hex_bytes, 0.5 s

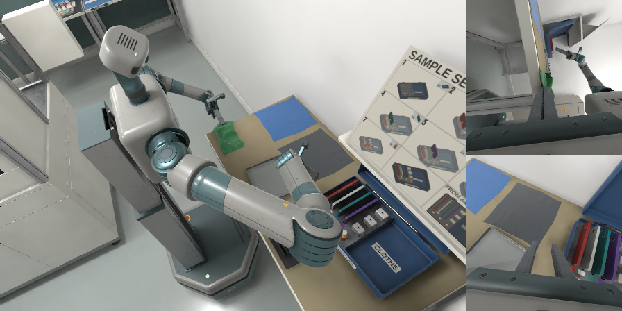R 139 969 645, 36 86 35, 70 0 -72, 38. L -252 1075 1114, 41 7 -91, 3 -100 -6, 2. Base. Camera 1078, -14 77 63, 98 18 0

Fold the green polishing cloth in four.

800800800800800800B4C8038EC7F29287FE805F73800800800
